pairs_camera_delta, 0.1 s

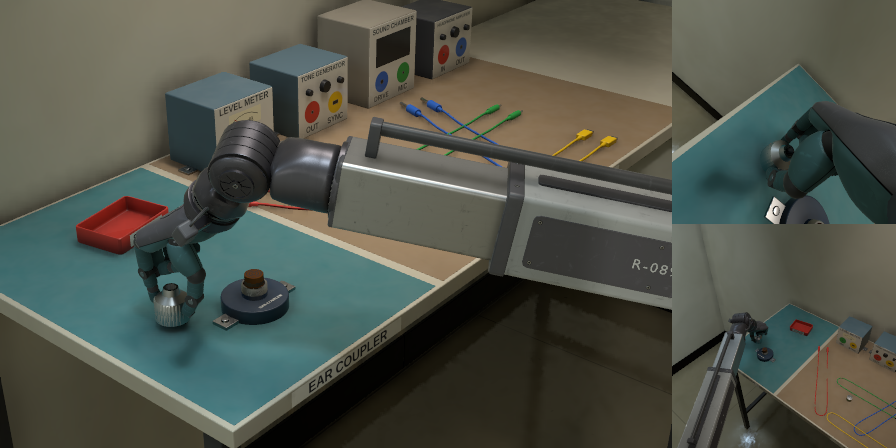R -197 89 1248, 0 89 46, -84 -25 48, 17, tips 15 20 122, 15 71 123, 7 33 70, -8 28 64, -17 31 56. Base. Camera 695, 0 -88 -47

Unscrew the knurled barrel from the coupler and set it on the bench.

position x=+0 y=+9 z=+5 rotation rx=+0.1 ry=+3.1 rz=+1.6 grip=-15 thumb thumb_x=+1 thumb_y=+19 thumb_z=-5 index index_x=+3 index_y=-20 index_z=-4 middle middle_x=+0 middle_y=-1 middle_z=+0 ring ring_x=+0 ring_y=+0 ring_z=-1 little little_x=+1 little_y=+0 little_z=+1 | base forward=+0 left=+0 turn_left=+0.0
